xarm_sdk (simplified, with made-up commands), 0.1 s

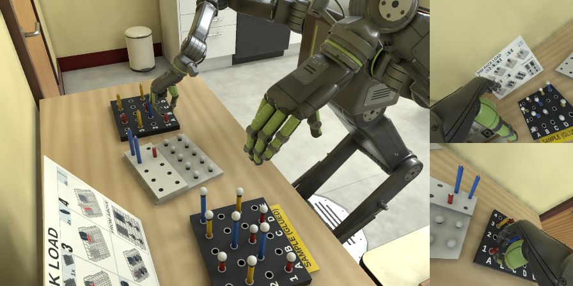R 525 -240 72, -1 0 -100, 99 -17 -1, 19, tips 15 30 124, 24 64 126, 6 63 125, -9 41 62, -21 40 56. L 477 369 359, 0 0 -100, -100 0 0, 96, tips 15 12 123, 21 -106 124, 4 -106 125, -13 -107 122, -28 -104 102. Base. Camera 737 717 678, -30 -73 -61, -93 38 0
right.set_servo_cartesian([524.5, -239.8, 71.7, -179.6, 0.1, 80.5])
right.set_gripper_position(167)
right.move_thumb(14.8, 29.8, 124.2)
right.move_index(23.9, 64.2, 125.5)
right.move_middle(6.0, 63.2, 125.0)
right.move_ring(-9.5, 40.9, 61.7)
right.move_little(-21.3, 40.0, 55.8)
left.set_servo_cartesian([477.4, 369.4, 359.4, 179.9, 0.0, -90.0])
left.set_gripper_position(850)
left.move_thumb(15.0, 12.0, 123.1)
left.move_index(21.1, -105.7, 124.2)
left.move_middle(4.0, -106.2, 125.3)
left.move_ring(-12.6, -106.9, 121.5)
left.move_little(-28.2, -104.4, 102.2)
base.move(0.0, 0.0, 0.0)

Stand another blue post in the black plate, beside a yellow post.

right.set_servo_cartesian([533.0, -228.6, 94.8, -179.6, 0.2, 79.5])
right.set_gripper_position(198)
right.move_thumb(14.9, 27.9, 124.3)
right.move_index(24.0, 65.8, 125.7)
right.move_middle(6.0, 64.9, 125.1)
right.move_ring(-9.5, 41.0, 62.8)
right.move_little(-21.1, 40.0, 57.0)
left.set_servo_cartesian([477.0, 369.2, 359.7, 179.8, 0.1, -90.0])
base.move(-0.1, 0.0, 0.0)
